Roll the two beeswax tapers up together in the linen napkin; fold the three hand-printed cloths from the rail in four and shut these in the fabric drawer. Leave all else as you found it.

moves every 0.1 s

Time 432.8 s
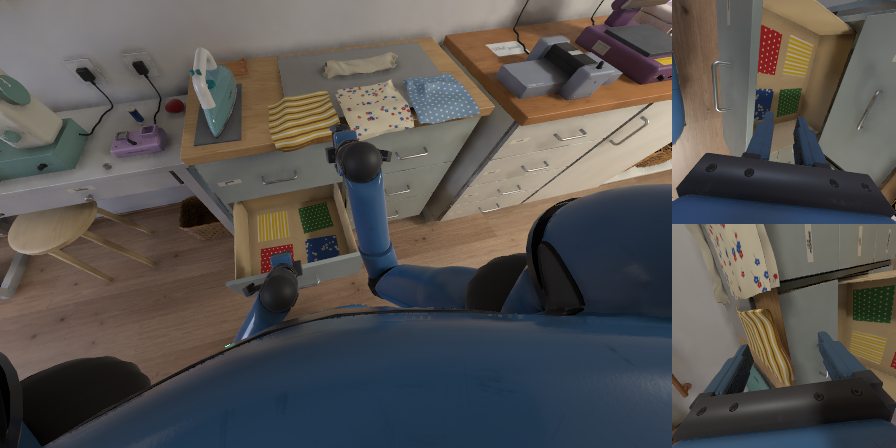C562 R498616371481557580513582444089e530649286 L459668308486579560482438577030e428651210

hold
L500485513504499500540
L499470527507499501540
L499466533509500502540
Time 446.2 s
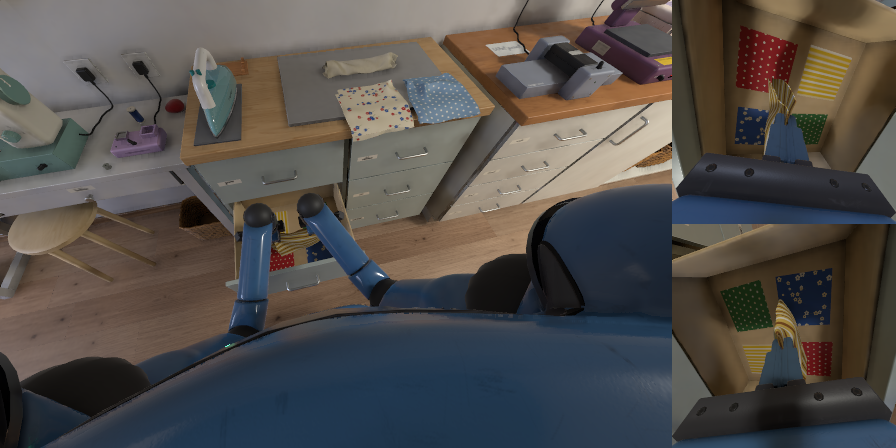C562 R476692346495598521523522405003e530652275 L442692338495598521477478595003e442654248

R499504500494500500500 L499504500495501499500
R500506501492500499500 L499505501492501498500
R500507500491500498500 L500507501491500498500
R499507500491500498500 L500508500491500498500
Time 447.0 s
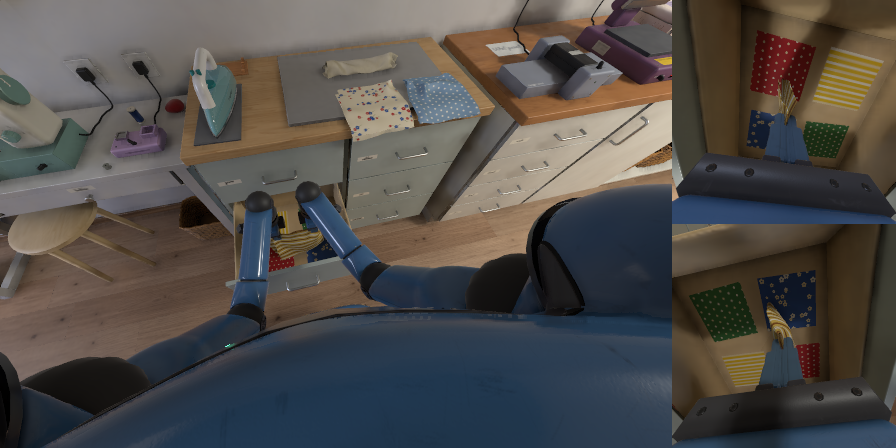C562 R476698348500600500523500403003e525648285 L441698340500600500477500597003e442651260

R496504516496500499500 L496504516497500499500
R496504519 L496505519498500499500
R496505519 L495505520
R496507518 L496506519
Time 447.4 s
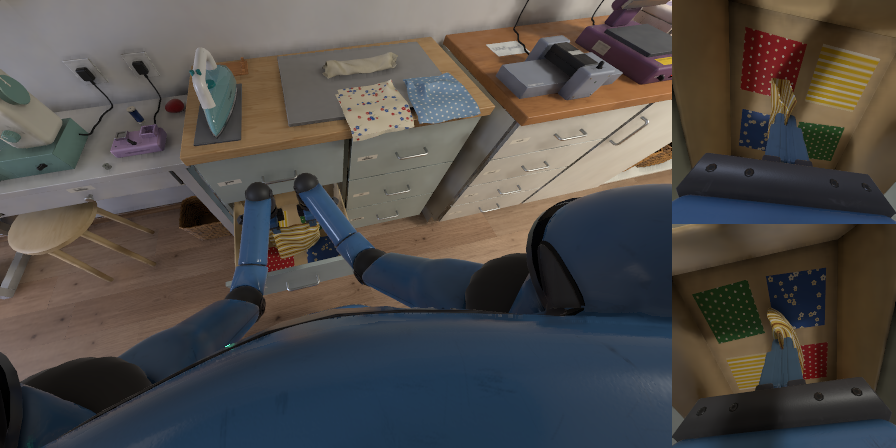C562 R474700355500600497523497403003e521643293 L439700347501600497477503597003e441647269

R496507518502500501500 L496507517502500501500
R496508518505500501500 L496508517504500501500
R496509516506500501500 L496509517506500501500
R496510515506500502500 L496510516506500502500
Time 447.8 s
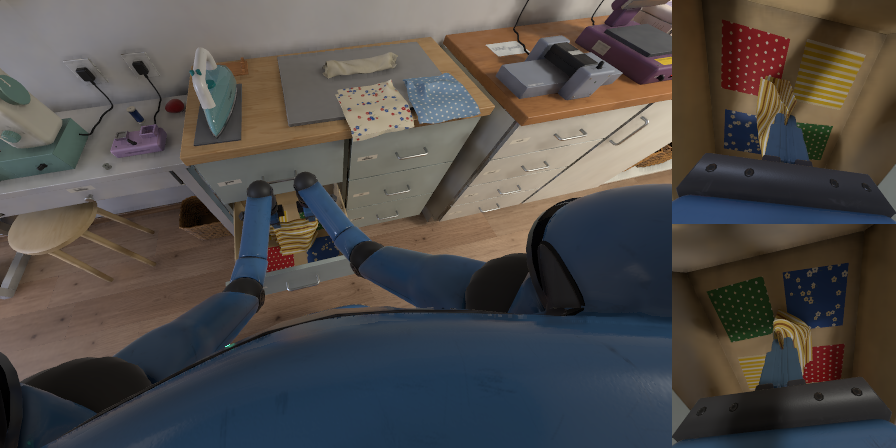C562 R472704363499600502523502403003e518640297 L438704355500600503477497597003e440645274

R496511515506500502500 L496511514506500502500
R496512515506500501500 L497512514506500501500
R497513514506501501500 L497513514506500501500
R497513513506501502500 L496513514506500502500
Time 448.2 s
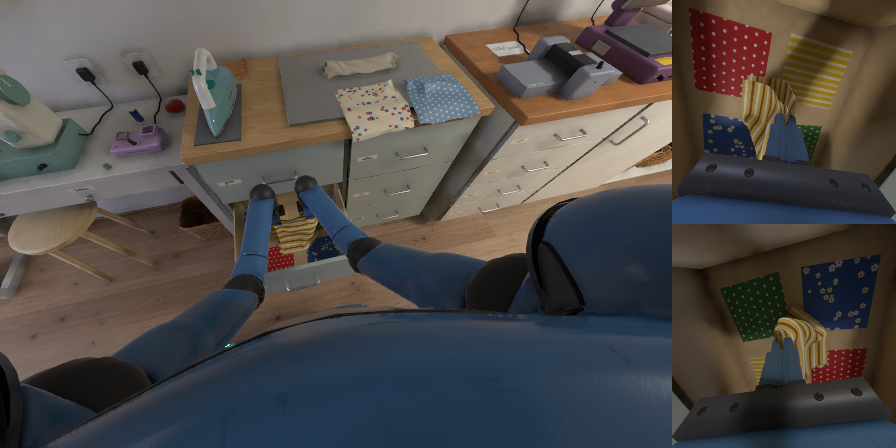C562 R470709370497599511523511403003e517639299 L436709362497599511477489597003e440644276

R497514512506500502500 L497513513506500502500
R497514512506500501500 L498514512506500501500
R497514511505500501500 L497514511506500501500
R497513510504500501500 L497513510505500501500
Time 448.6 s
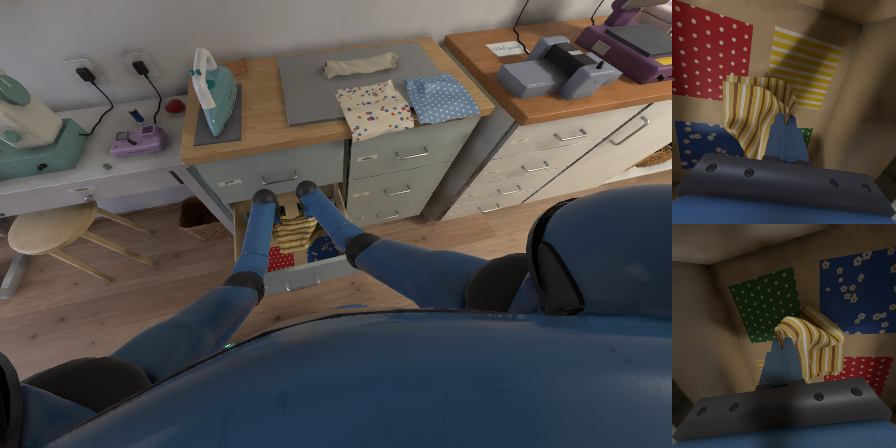C562 R469716375495598519522519404003e516637301 L435716367495598519478480595003e440643277

R498511508504500501500 L498511508504500501500
R499508506503500501500 L499508506
R500506504502500501500 L499506504502500500500
hold
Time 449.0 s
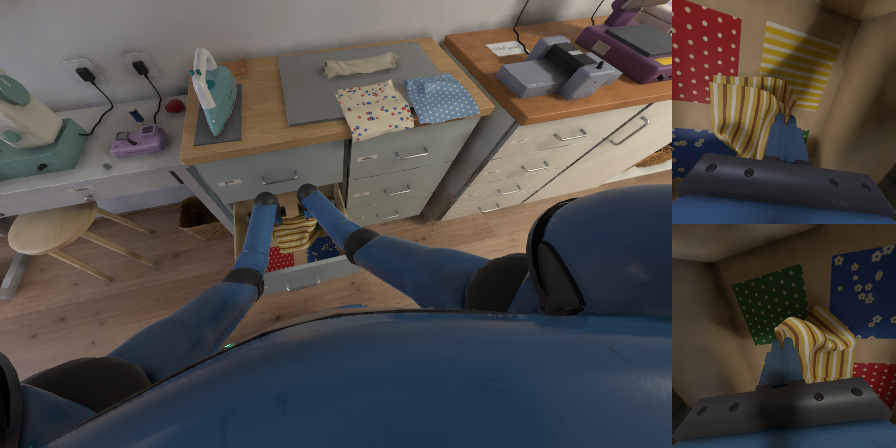C562 R469720378494597523522524405003e515635303 L434720370495597524478476594003e440641279

hold
hold
hold
hold
R500494498501500499500 L501494498
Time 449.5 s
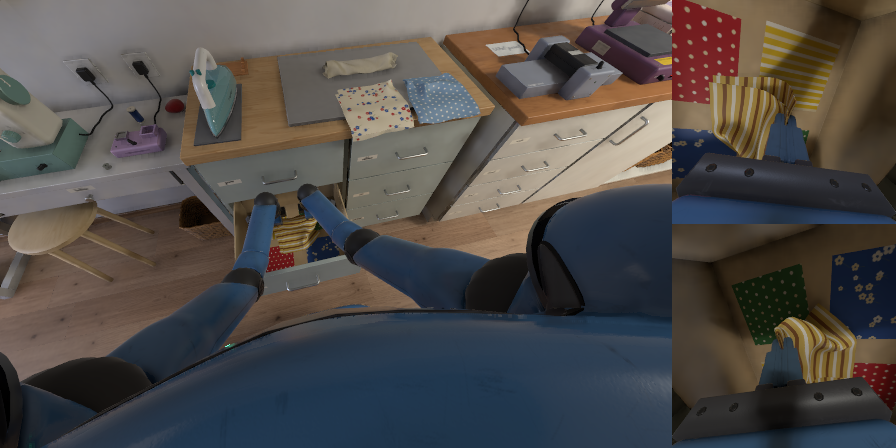C562 R469720378494597523522524405003e515635303 L434720370495597524478476594003e440641279

R500488497 L501488496499499501500
R501483494499499499500 L501483494
R502479492 L502479493499500500500
R502478490499500500500 L503478491
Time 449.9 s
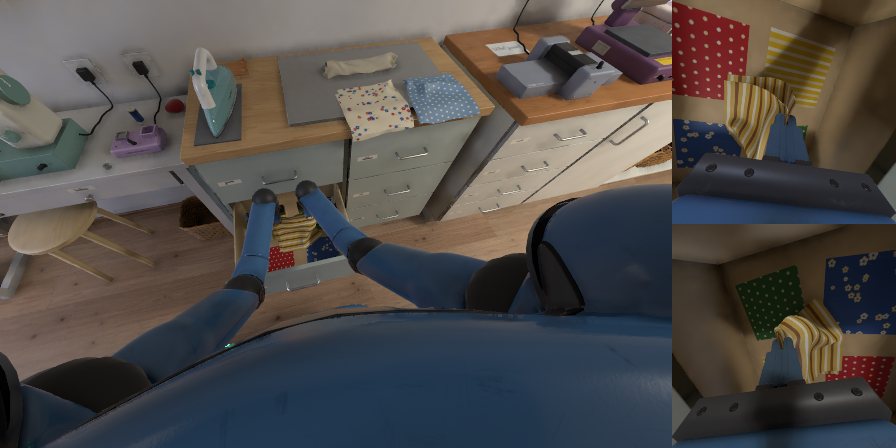C562 R469712375495597523523523406003e517639299 L435712367494597522477477595003e440644276

R503477489498500500500 L503477489498500499500
R503478488498500499500 L503478487
R503480487 L503479487498500500500
R503479485498500499500 L504479485498500500500
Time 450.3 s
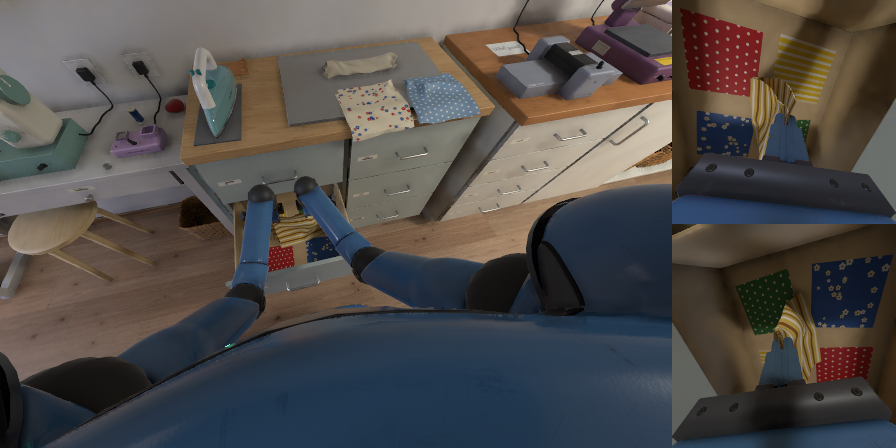C562 R470702370496598520523521405003e520643294 L436702362495598520477479595003e441646270

R504479483 L504479483498500500500
R505479481498500500500 L505480481498500499500
R505481479498500500500 L505481479498500499500
R505485478498500499500 L505484478498500500500
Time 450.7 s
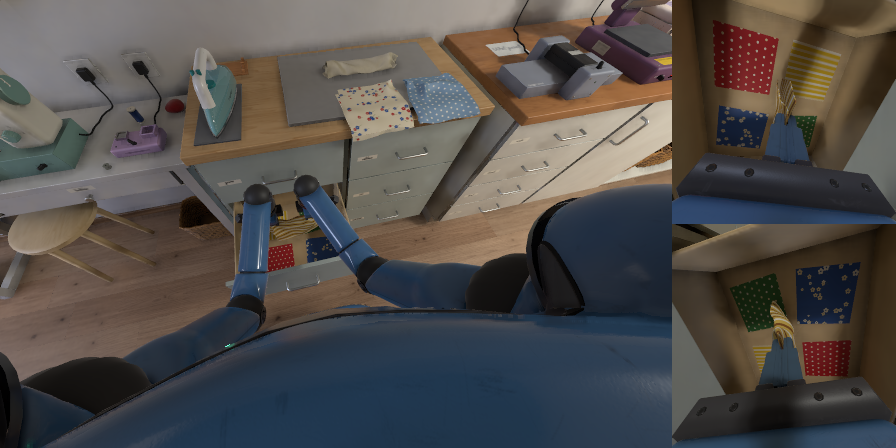C562 R472693361496598518523518404003e523646288 L438693353496598518477482596003e441649264

R505489478498500499500 L505489478498500500500
R506494477497500499500 L506495477497500499500
R506498476 L506498476
R506500475498500500500 L506499475498500500500
